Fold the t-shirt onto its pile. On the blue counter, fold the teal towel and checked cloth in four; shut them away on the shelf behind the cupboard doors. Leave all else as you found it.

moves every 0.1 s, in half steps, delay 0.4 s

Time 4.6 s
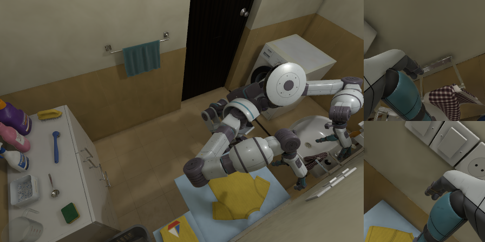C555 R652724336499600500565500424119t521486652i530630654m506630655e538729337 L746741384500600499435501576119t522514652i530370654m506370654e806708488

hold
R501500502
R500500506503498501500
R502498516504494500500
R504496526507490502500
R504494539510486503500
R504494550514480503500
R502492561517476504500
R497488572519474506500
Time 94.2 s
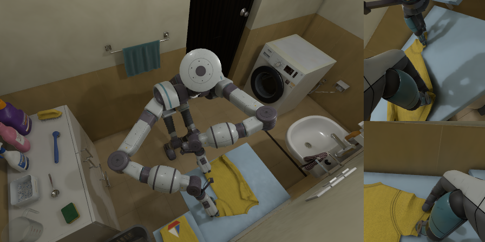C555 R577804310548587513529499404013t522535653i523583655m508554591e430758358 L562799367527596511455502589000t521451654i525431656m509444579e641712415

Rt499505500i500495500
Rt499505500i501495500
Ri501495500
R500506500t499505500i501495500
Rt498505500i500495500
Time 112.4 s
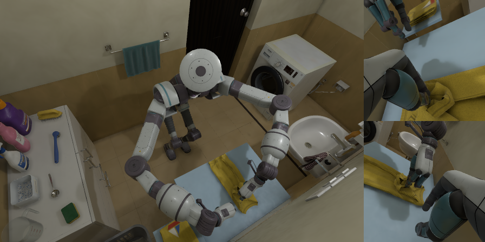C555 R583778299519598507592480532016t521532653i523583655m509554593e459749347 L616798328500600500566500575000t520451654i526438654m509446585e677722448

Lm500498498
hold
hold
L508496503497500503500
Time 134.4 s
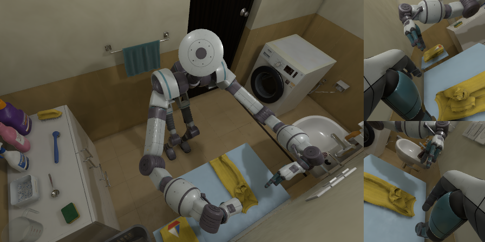C555 R582753300519598506592480533016t521532653i523583655m509554593e477754353 L653758338472594481578533552082t522513652i522374654m508446593e670761458

R490520557486492497500 L466516547489504489500t500498498i500510500
R490520557488492496500 L467516549491506488500t500495499i500511500
R490520557488492496500 L469514548491506488500t500492500i500511500
R488520558487492494500 L469514548489506489500t500490500i500511500
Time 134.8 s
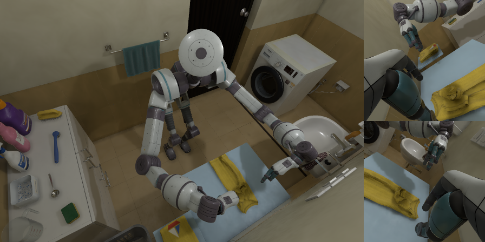C555 R581756308521598500591480537016t521532653i523583655m509554593e470760356 L648760345479595477582530549061t522498655i521388655m508446593e672766466

R488520558487492494500 L467516549489504487500t500489500i501511500
R488520558488492496500 L467516549491504486500t500490500i501511500
R490520557488492496500e458516520 L467516549491506488500t500490500i501511500
R490520557486492497500 L468516546491506488500t500490500i500506500
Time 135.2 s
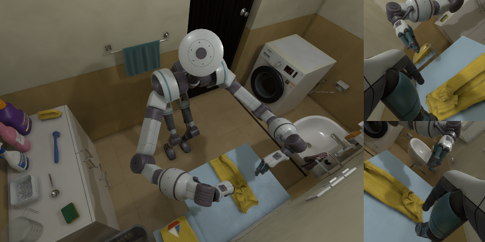C555 R579760320524597491588482544016t521532653i523583655m509554593e461766360 L642763355486594470586526545050t522494653i521400655m508446593e674772476

R490522557486492497500 L467518549491504488500t500490500i500504500
R490520557488492496500 L467514549489504489500t500489500
R490520557488492496500 L467516549489506489500t500499500i500503500
R488520558487492494500 L469516548489506489500t501492498i502511497m500500498
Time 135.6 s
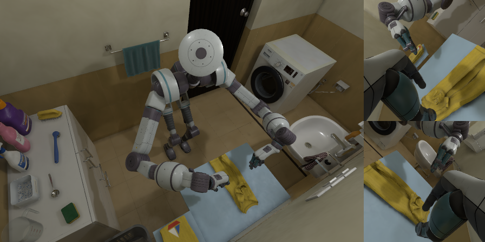C555 R576764331528594482585484550016t521532653i523583655m509554593e452771365 L635766364495593463589521540032t522482653i523413655m508446593e675776487

R490522557485492495500 L468518546489504487500t500498500i500501500m501500500
R490524557485492495500 L466520545489504487500t500498500m500500501
R492526557485492495500 L467524542487506488500t500493499i500503499m500500499
R495528553485492493500 L468526540487506488500t500498500i500497500m499500500
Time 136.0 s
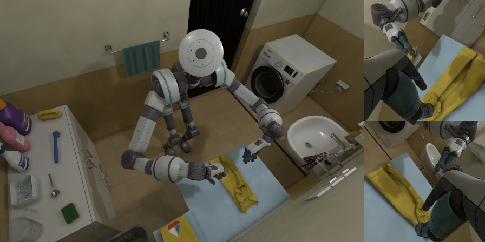C555 R574768343532591474582487556016t521532653i523583655m509554593e444774370 L629770374502590457592516536019t522471654i523417655m508446593e676779497

R498530550482494492500 L470528535486504490500
R499532549482494492500 L471528530484504491500t499502501m500500501
R501532547484494491500 L472530528484504491500
R502532544484494491500 L474530527483504489500
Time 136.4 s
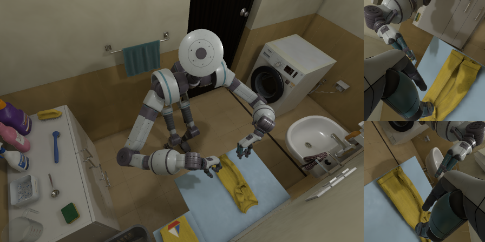C555 R572773354537586466579490561016t521532653i523583655m509554593e436778376 L622774383509585449594510532014t522468653i523420655m509446593e677781508

R501532542482496492500 L476530526484504491500
R501532542482496492500 L475530524484504491500
R502528540484496491500 L475528524484504491500
R503526537484496491500 L476526522485504493500
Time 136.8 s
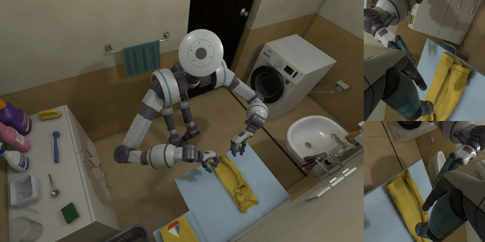C555 R572779364544579457576494565016t521532653i523583655m509554593e430782382 L616779389513578439596506528014t521467653i523418654m508446593e675784518

R502522529486496492500 L481522518487504494500
R500518523490496495500 L486516514492502495500
R501510513495498498500 L492510507
L496504501497500499500
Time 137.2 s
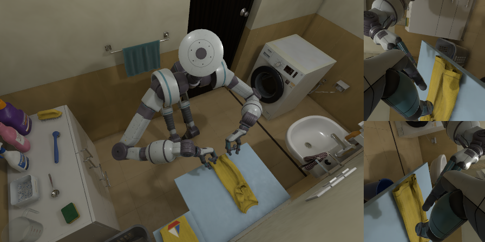C555 R572785372549570449574498568016t521532653i523583655m509554593e424786390 L611785394517570430597502525015t521467653i523418654m509446593e672787529

L500500500
hold
hold
hold
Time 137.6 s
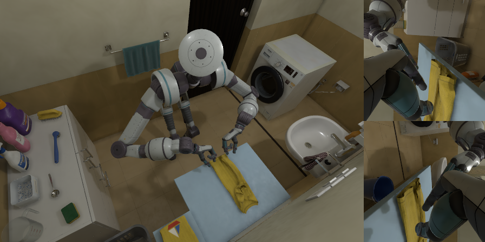C555 R573788377553564445572500569016t521532653i523583655m509554593e421788394 L608788396518564426597500524014t521467653i523418654m509446593e670788535

hold
L502502499
hold
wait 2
R501506504499500498500 L498504501
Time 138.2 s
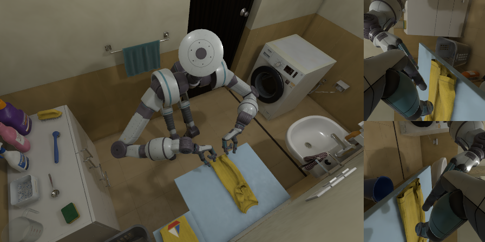C555 R573788377553564445572500569016t521532653i523583655m509554593e422788394 L608788396518564425597500524014t521467653i523418654m509446593e670788535

R505512507497500497500 L494510502497500499500
R508518510496500495500 L491518504493500498500
R509520514494500496500 L489520504491500499500
R513524517493500494500e502526529 L488524502491500499500
R513524517493500494500e502528533 L487526501490500497500
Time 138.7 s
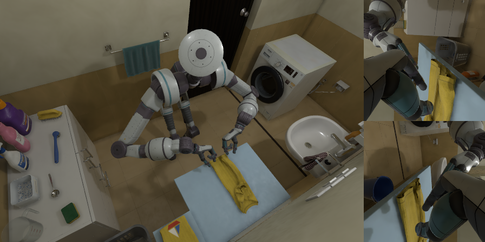C555 R573788377553564445572500569016t521532653i523583655m509554593e421788395 L609789396518564425597500524014t521467653i523418654m509446593e670788535

R513528517493500494500e499526532 L485528501490500497500
R513528517493500494500e499524530 L486528503490500497500
R513528517493500494500e498522529 L489528504493500498500
R509528514494500496500e497520527 L493528503495500498500
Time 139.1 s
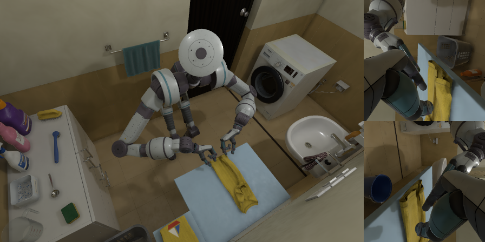C555 R575792379555560442572500569016t521532653i523583655m509554593e422792399 L606793397519560422597500524014t521467653i523418654m509446593e668790539

R507528508497500497500e497514520 L494528500
R504528505e496510517 L497526499498500501500
R503522501e498508511 L499520498
R501518502 L500516500
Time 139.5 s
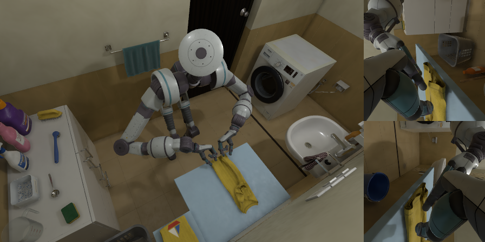C555 R578798382558555440572500569016t521532653i523583655m509554593e422797405 L604798397520554419597500524014t521467653i523418654m509446593e663793544

hold
hold
hold
hold
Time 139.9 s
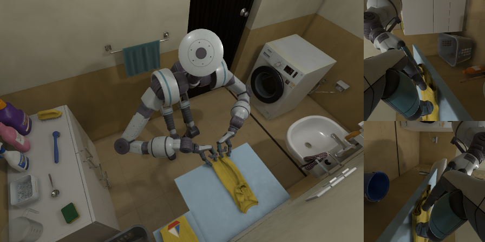C555 R579803384558553439572500569016t521532653i523583655m509554593e421799409 L603803397520553418597500524015t521467653i523418654m509446593e661795546

R502504495499498498500 L500504496
R503506492 L501506491500498500500
hold
R501502497
Li499500501
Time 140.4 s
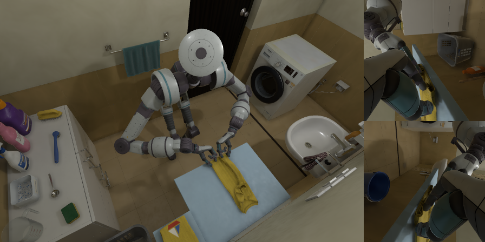C555 R579804384559553439572500569016t521532653i523583655m509554593e421800409 L603804397520553418597500524014t521467653i523418654m509446593e661795546

L500502500
hold
hold
L500502500
Li500500499
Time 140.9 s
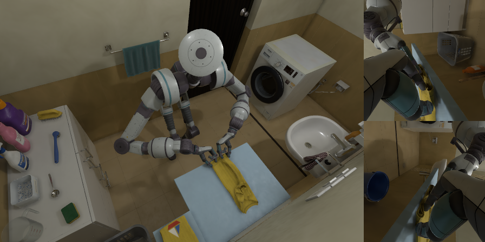C555 R579805383559553439572499570016t521532653i523583655m509554593e421799409 L603805396521553418597500524015t521467653i523417655m509446593e660796546

L500504500
hold
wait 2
L500502500
L500504500
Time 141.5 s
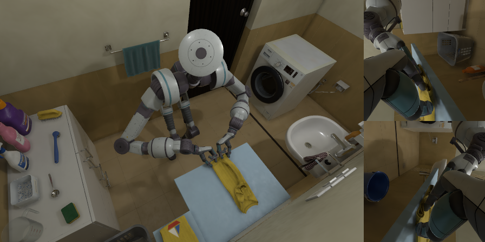C555 R579805383559553439572499570016t521532653i523583655m509554593e421799409 L603806396521553418597500524015t521467653i523418655m509446593e660796546

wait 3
Lt500496500i500502501
Lt500494500i500504501
hold
L501504497t500495500i501507500
Lt500495500i501509499
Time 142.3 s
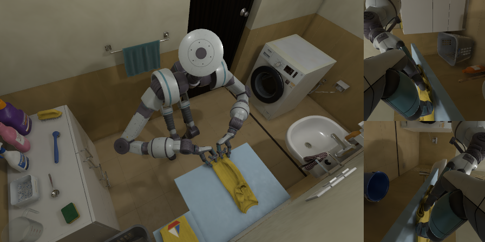C555 R579805383559553439572499570016t521532653i523583655m509554593e421799409 L603806396521553418597500524015t521467653i523418655m509446593e660796546

L502504499t500495500i501509499
Lt500495500i501509499
Lt500495500i501508500
L502504499t500495499i501508499
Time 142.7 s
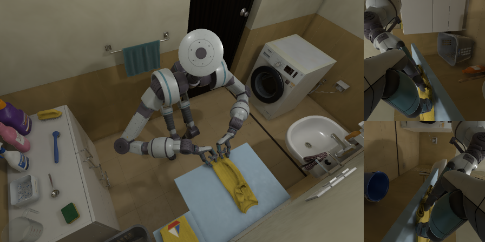C555 R579805383559553439572499570016t521532653i523583655m509554593e421799409 L603806396520553418597500524007t521461653i523421656m509446593e660796546

Lt500495500i501504499
Lt500495500
hold
Lt500495500
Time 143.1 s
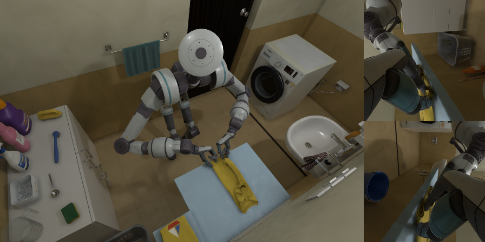C555 R579805383559553439572499570016t521532653i523584655m509554593e421799409 L603806396520553418597501524000t521455654i524427656m509446593e660796546

Li501504499
L502502499t501489496i502514496m500500498
L502504499t502480492i504524491m500501496
Lt503475488i505530487
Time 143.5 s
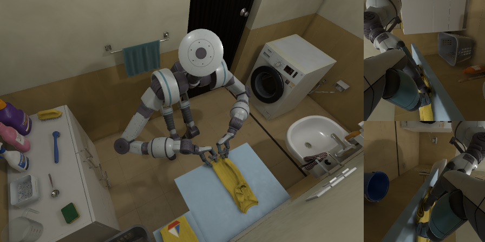C555 R579805383559553439572499570016t521532653i523584655m509554593e421799409 L603806396520553418597501524000t521450654i524428656m509446593e660796546

Li505528488m500500496
Lm500500496
L502504499m500500496
Lt504477490m500500496
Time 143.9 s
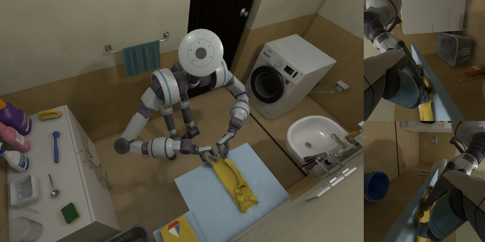C555 R579805383559553439572499570016t521532653i523584655m509554593e421799409 L603806396520553418597500524000t521445653i524431655m509446591e660796546

Lm500500496
Lm500500496
Lm500500496
Ri500499500 Lm500499497
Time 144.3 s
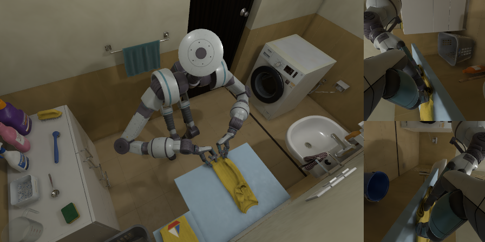C555 R579805383559553439572499570016t521532653i523584655m509554593e421799409 L603806396520553418597501524000t521445652i525432655m509446586e660796546

hold
Ri500498499 Lm500498498
hold
hold
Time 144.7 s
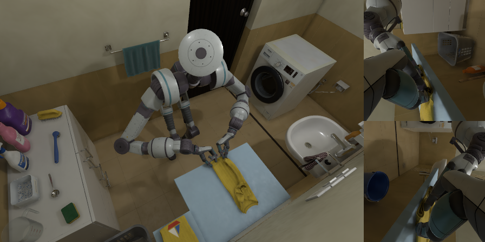C555 R579805383559553439572499570016t521532653i523584655m509554593e421799409 L603806396520553418597500524000t521445652i525432655m509446581e660796546

Ri500499500
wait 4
R500504500
hold
hold
hold
R502504499
hold
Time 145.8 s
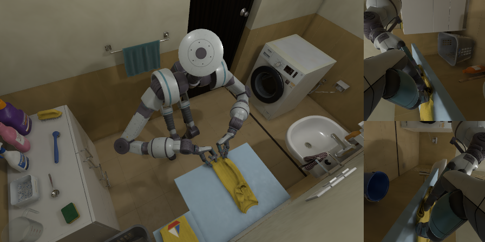C555 R579805383560552439572499570016t521532653i523583655m509554593e421799409 L603806396520553418597500524000t521445652i525432655m509444578e660796546

hold
R499504498i500500501
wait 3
R502506499499500503500
hold
Ri500500499
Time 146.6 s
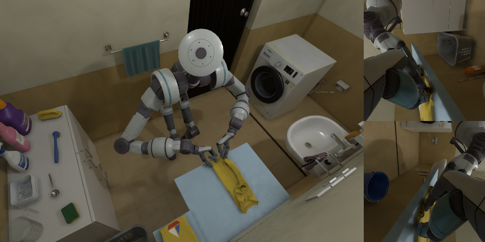C555 R579805383560552439572499570016t521532653i523583655m509554593e421799409 L603806396520553418597500524000t521445652i525432655m509444578e660796546

Rt500504500i501494500
R501504497t500506500i501493500
Ri501494500
Rt500505500i501492499
Rt501505500i501495499
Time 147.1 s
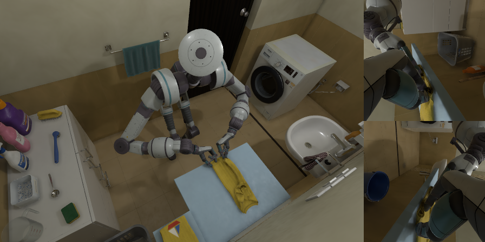C555 R579805383559552439572500570016t521532653i523583655m509554593e421799409 L603806396520553418597500524000t521445652i525432655m509444578e660796546

Rt500505500
Rt500505500
Rt500505500
Rt500505500
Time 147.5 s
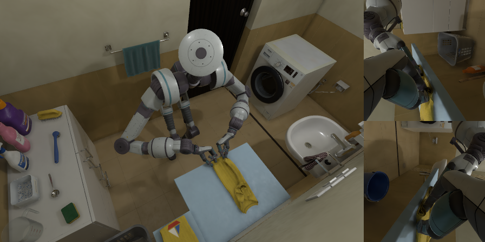C555 R579805383560552439572500570008t521538653i523579656m509554593e421799409 L603806396520553418597500524000t521445652i525432655m509444578e660796546

Rt500505500
Rt500505499
Rt500505499
R499504498t500505500
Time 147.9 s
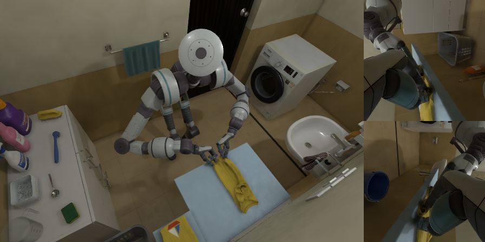C555 R579805383560552439572500570002t521544654i523579656m509554593e421799409 L603806396520553418597500524000t521445652i525432655m509444578e660796546

hold
Rt501504500
Rt501504499
Rt501511496i502487496m500500498
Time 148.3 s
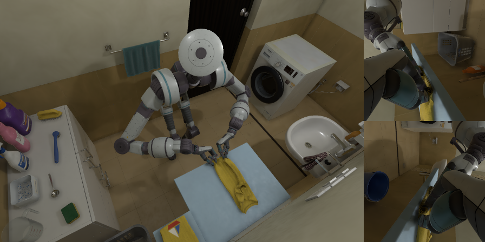C555 R579805383560552439572500570000t521549653i523579656m509554593e421799409 L603806396520553418597500524000t521445652i525432655m509444578e660796546

Rt503520492i504477492m500499496
Rt503525489i505471489
Rm500500496
Rm500500496
R499506498m500500496
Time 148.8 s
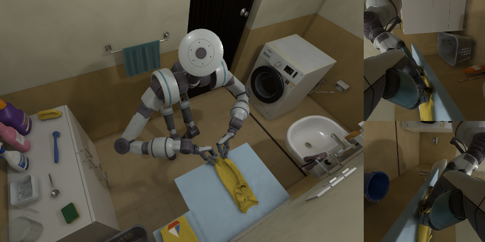C555 R579805383559552439572500570000t521553653i523578655m509554593e421799409 L603806396520553418597500524000t521445652i525432655m509444578e660796546

Rm500500496
R499504498m500500496
Rm500500496
Rm500500496
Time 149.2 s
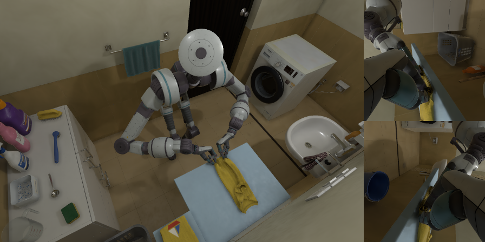C555 R579805383559552439572500570000t522555652i524576655m509554587e421799409 L603806396520553418597500524000t521445652i525432655m509444578e660796546

Rm500501497
hold
Rm500502498
hold
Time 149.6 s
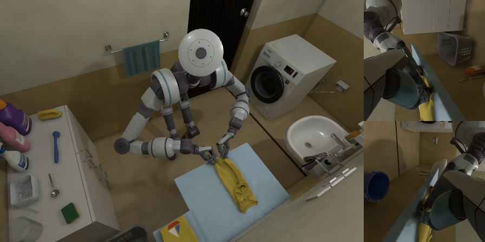C555 R579805383559552439572500570000t522555652i524576655m509554582e421799409 L603806396520553418597500524000t521445652i525432655m509444578e660796546

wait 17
L502502499
R501500497501502502500 L502502499501502497500
hold
R499502498501500502500 L504502499
hold
L502502499
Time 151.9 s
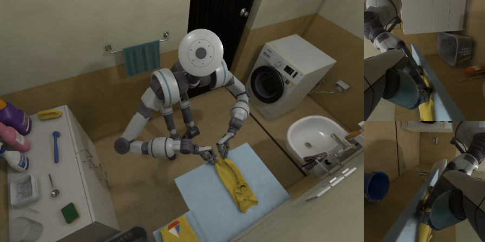C555 R579805383559552439572500570000t522555652i524576655m509556579e421799409 L603805396520553418597500524000t521445652i525432655m509444578e660796546

hold
hold
R501494502503500503500 L501494502505500502500
R500484504508500505500 L499486503508500503500
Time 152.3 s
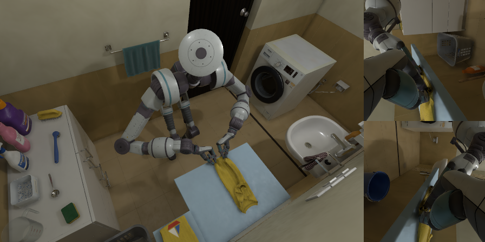C555 R579804383559553439572500569000t522555652i524576655m509556578e421799408 L603805396520553418597500523000t521445652i526432655m509444578e661796545

R500472504514500508500 L497474503513498506500
R498464507516502509500 L494466507516498509500
R495462510519502510500 L493462509519500512500
R495466515519500512500 L492466512521500511500
R493468515519500512500 L490468514521500511500
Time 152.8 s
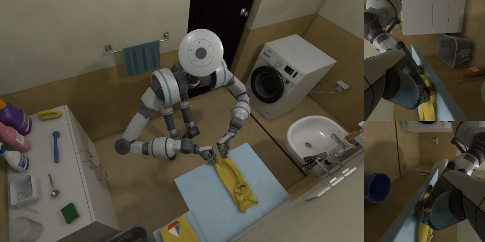C555 R579803383558556441572499569000t522555652i524576655m509556578e422799407 L603804396519555419597500524000t521445652i526432655m509444578e662795544

R491472516521500511500 L491472516521500511500
R491472516521500511500 L492474518521500511500
R491474516521500511500 L492474518521500511500
R491474516521500511500 L491474516521500511500t503480491i503524490m500500499
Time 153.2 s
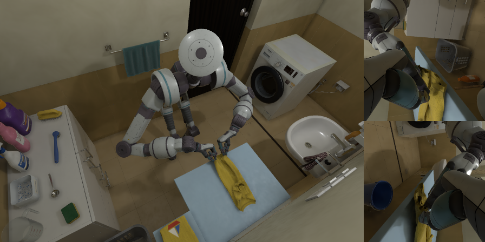C555 R578797386553567448573496569000t522555652i524576655m509556578e427797400 L601798398516567427597504525000t521445652i526433655m509444578e665794538

R491474516521500511500 L491474516521500511500t502487494i502516493m500499497
R489474517521500511500 L489474517521500511500t501495497i501509497
R490474519521502511500 L490474519522502513500t500502499i499501499
R489474521522502513500 L488474519522502513500m500501503
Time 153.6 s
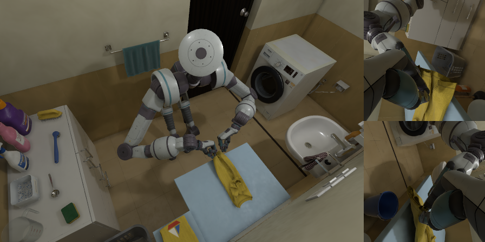C555 R576791390548578459573492568000t522555652i524576655m509556578e431795394 L599792403510578438596508526000t521445652i526433655m509444578e668791532

R489472521522500513500 L489474521521500511500m500502506
R490474519519500512500 L489476521521500509500i500501500m500502507
R490478519519500510500 L490476519519500510500m500501506
R493482515515500507500 L492482514514500510500
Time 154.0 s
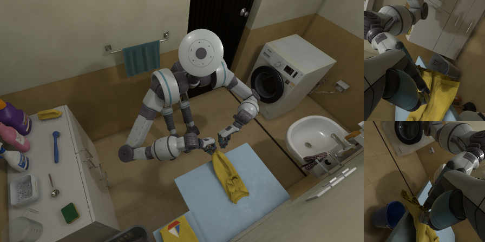C555 R574786394541586471574487566000t522555652i524576655m509556578e434792389 L596787407503586450595512527000t520448652i526433655m509443575e671788526

R493486511510500505500 L495486510511500507500m500500502
R498492505505500502500e509502496 Lm500500501
Re506504500 L499498503t501498500
Li501502500m500500501
